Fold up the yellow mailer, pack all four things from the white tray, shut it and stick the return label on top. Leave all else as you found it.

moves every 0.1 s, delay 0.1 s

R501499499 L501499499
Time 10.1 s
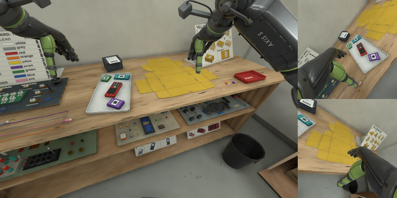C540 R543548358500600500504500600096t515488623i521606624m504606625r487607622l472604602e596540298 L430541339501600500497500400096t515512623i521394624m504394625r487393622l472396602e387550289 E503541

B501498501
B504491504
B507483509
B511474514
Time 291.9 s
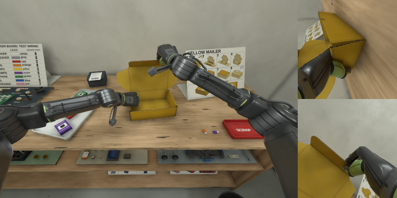C538 R512554390487566574475426562000t516538623i520551626m504549624r487547621l473549609e588565305 L472612379477565572403485483006t514464623i521442624m505444625r487446622l472444609e400564297 E500539

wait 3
Rm501492495
hold
hold
Rt500509497i500494498m499496498r500499500 L500491499t499496499m500503499r500500501
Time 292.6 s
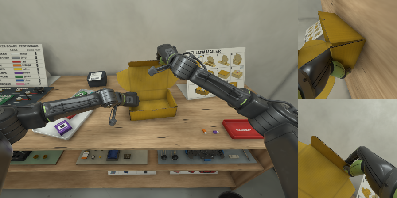C538 R512554390488566574475426562000t516538623i520551626m506549624r487547621l473549609e588564305 L472612379477565572403485483006t514464623i521442624m505444625r487446622l472444609e399564297 E500539

Rt500501500i500501500m499500500r500501500 L500484500t500499500m500501500r500501500
Rt500498500i500502500m500502500r500502500l500502500 L501485500t500502500i500498500m500498500r500498500l500498500
Rt500496500i500504500m500504500r500505500l499504500 Lt500504500i500495501m500495500r500495499l500495500
Rt500489500i500513500m500508499r499518501l499514501 Lt500508500i500490501m500487500r500488500l500488500
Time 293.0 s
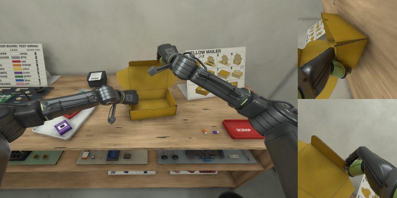C539 R512554390488566574475426562000t516536624i520553626m505551625r487548621l473549609e588564305 L472608379478565573403485483008t514466624i521441624m504444625r487446622l472443609e399562297 E500539

Rt500481500i500516499m499521500r499522501l499523501 Lt500508500r500490499l500489500
R500499499t500488501i500517500m499517501r500517500 Lt501506501i500496501m500493500r500490500l500491500
Ri500510499m499513501r501510500 Li500499501
Ri500504500l501505499 L500498498
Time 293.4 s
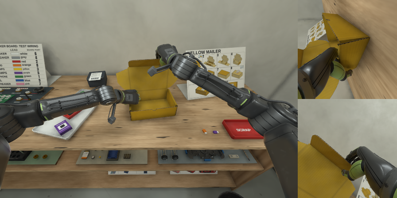C538 R512554390488566574475426562032t516521624i520568625m504568624r487569622l472570610e588564305 L472607379478564573403485484027t514474624i521432625m504432625r487434621l472431609e399562297 E500539

L500497497i500499500l500499500
L500497497
hold
L500499499
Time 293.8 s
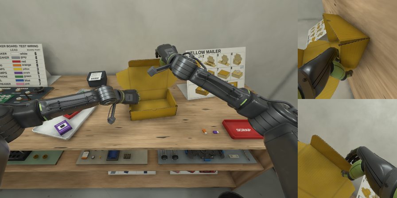C538 R512554390488566574475426562037t516521625i520572625m504572625r488573622l473575609e588564305 L472607378478564573403485484029t515475625i521431625m504432625r487431622l472429609e398562297 E500539

hold
R501498497 L500498499t500504500i500496500m500496500r500496500l500496500
R502490488 L500486498t500516500i500484500m500484500r500484500l500484500
R505481478 L501473497t500523500i500478500m500482501r501482501l499478498
R513484471499499499500e519488490 L500468494499499498500m500482500r501484500l500483498e496481499
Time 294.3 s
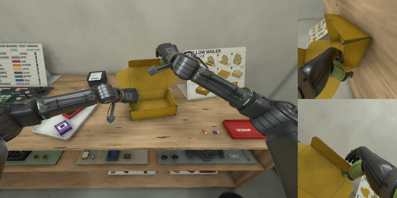C539 R513550385488566574475426562037t516521625i520572625m504572625r488573622l473575609e590563304 L472601378478564573402485483055t515488625i521417626m504418626r487417622l472414609e398559296 E500539

R522495470497497497500 L497470491497498496500r500490499
R532506473496495495500 L493475488495496492500
R538515475495494494500 L490482484492494488500
R540516474495494493500 L489483481491493487500r500499500
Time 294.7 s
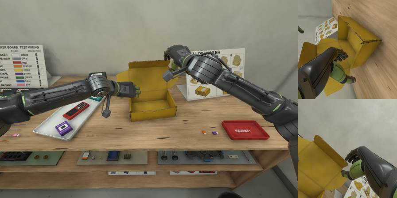C538 R523553375488570571468430564037t516521625i520572625m504572625r488573622l473575609e601562298 L469594374481570568402493480075t515498625i521409625m504409625r487408621l472406608e395556294 E500539

R540517473494494493500 L488486480491493487500
R538514471493493493500 L487489484492491488500
R536511469492492494500 L486491490494488490500
R533507467489492494500 L484494496496485493500
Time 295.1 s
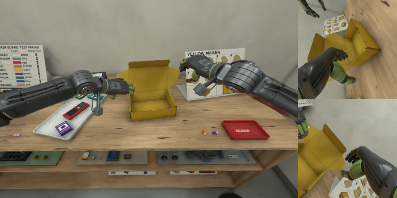C538 R541560363489577563454440565037t516521625i520572625m504572625r488573622l473575609e618561281 L464589366487581557406509467075t515499625i521409625m504409625r487407621l472406608e388555288 E500539

R532505466487491493500 L483498500498483496500
R531504464486491493500 L482500501498482498500
R531504463486491493500 L482500501498482498500
R530503463486490493500 L482499502499482498500
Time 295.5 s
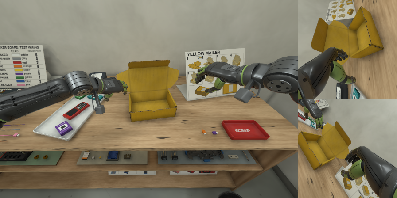C538 R555563347490588546441458568037t516521625i520572625m504572625r488573622l473575609e628556264 L456588366479584549418512443075t515499625i521409625m504408625r487407621l472406608e385556285 E500539

R530503464486490493500 L482499502499482498500
R531504464486490493500 L483500502499482498500
R530505465486491493500 L483500502499482498500e502497503
R520503478491494496500 L483500501499482498500
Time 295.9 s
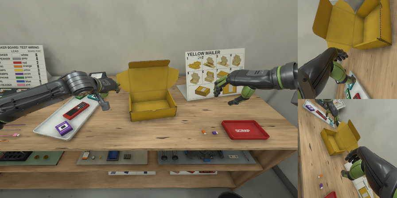C538 R571566329495597524426480564037t516521625i520572625m504572625r488573622l473575609e632554248 L447589367468586539440514421075t515499625i521409625m504408625r487407621l472406608e385556286 E500539

R507500492 L482499501499481498500
R500500499498500499500 L481500502498482498500
R499499500 L481500502498482498500
L481500502499482498500
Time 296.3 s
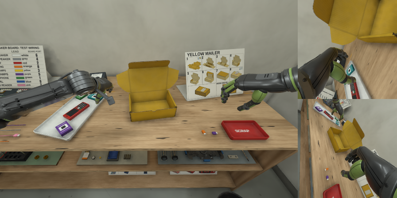C538 R572567327496598520424483563037t516521625i520572625m504572625r488573622l473575609e633554247 L440590367463588529462514408075t515499625i521409625m504408625r487407621l472406608e386557287 E500539

L482499502499482498500
L482499501499482498500
L482499501499482498500
Re499500500 L482500502498482498500e506496506
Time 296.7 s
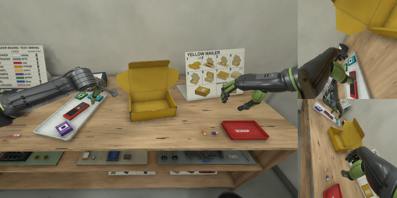C538 R573567327496598520424484564037t516521625i520572625m504572625r488573622l473575609e633554247 L432590367460590516490513401075t515499625i521409625m504408625r487407621l472406608e388557289 E500539

L482500503498482498500e506496506
L481499502499482498500e507497506
L482499501499482498500
L481499501499482498500
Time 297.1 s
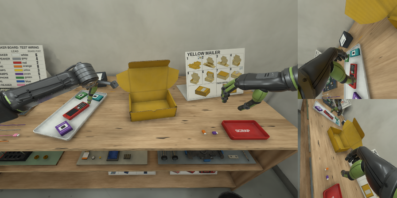C538 R573566326496598520425484564037t516521625i520572625m504572625r488573622l473575609e633554248 L423590368461592501521510403075t515499625i521409625m504408625r487407621l472406608e391555292 E500539

L480498503499482498500
L480500503499482498500
L480500502499482497500
L480499501499482497500
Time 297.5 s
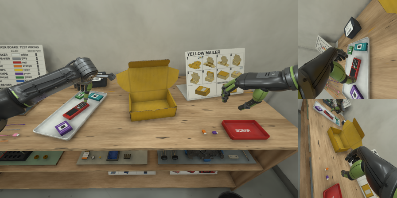C538 R573566327496598520425484564037t516521625i520572625m504572625r488573622l473575609e633554248 L416590368465593490545507411075t515499625i521409625m504408625r487407621l472406608e393555294 E500539

L481499501498482498500
L481499501498482498500
L481499502499482498500
L481500502499482498500
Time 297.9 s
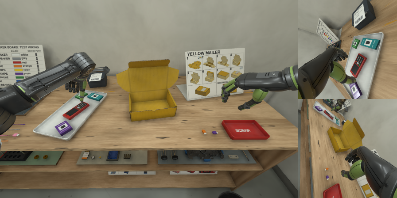C538 R573566326496598520424484564037t516521625i520572625m504572625r488573622l473575609e633554248 L408590369473594479568503427075t515499625i521409625m504408625r487407621l472406608e397555296 E500539

L481500502499482498500
L480500502499482498500
L481500501499483498500e512493508
L488499500499489499500e509496505
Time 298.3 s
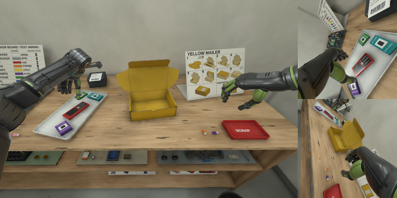C538 R573566326496598520425484564037t516521625i520572625m504572625r488573622l473575609e633554248 L400590370484594471586499448075t515499625i521409625m504408625r487407621l472406608e402554300 E500539

Le505499504
hold
hold
hold
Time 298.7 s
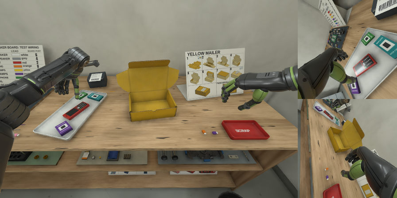C538 R573567326496598520424484564037t516521625i520572625m504572625r488573622l473575609e633554247 L398590370486594469589498454075t515499625i521409625m504408625r487407621l472406608e404553301 E500539

L499500499
E506500
E527500
E551500
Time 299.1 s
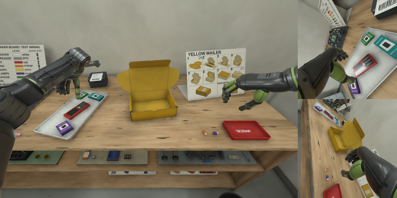C538 R576567324497598520427484566037t516521625i520572625m504572625r488573622l473575609e633554243 L403591373485594470587498451075t515499625i521409625m504408625r487407621l472406608e406553304 E502539

E564500
E555500
hold
hold
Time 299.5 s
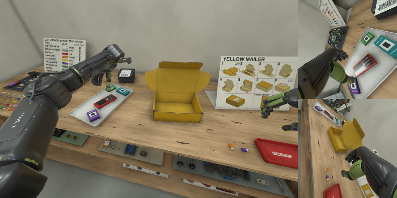C538 R595567305501598521443484581037t516521625i520572625m504572625r488573622l473575609e633554213 L437591391479594474574498433075t515499625i521409625m504408625r487407621l472406608e425553323 E515539

hold
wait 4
Li500499500
Lt501503500i499495500m500513497r500508500l501501500
Lt501508500i497490500m500535482r500532491l503519503
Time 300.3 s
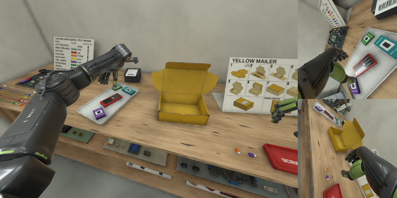C538 R597567302502598521445484582037t516521625i520572625m504572625r488573622l473575609e632554209 L442590393478594474572498431075t515499625i521409625m504408625r487407621l472406608e428553325 E516539

Lt500511499i495488499m501542463r502550467l506546491
Lt500510498i496491498m502532454r503542450l506553465
Ll504533451
hold
